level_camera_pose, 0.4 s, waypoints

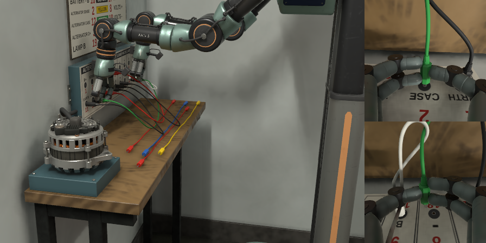R -169 368 1701, -15 99 4, -18 1 -98, 6, tips 0 -12 130, 12 11 131, -12 11 131. L -257 371 1388, -14 99 3, -23 0 -97, 7, tips 0 12 128, 12 -11 130, -12 -11 130. Base. Camera 501, 0 30 95, 100 -1 0
R458592675485599504482501402006t500500500i500500500m500500500 L436593597486599503477500403007t500500500i500500500m500500500 B500500500

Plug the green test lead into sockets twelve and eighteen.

R458592675485599505482502402000t500517488i500485491m500485491 L433592597486599503477500403000t500485490i500513492m500514492
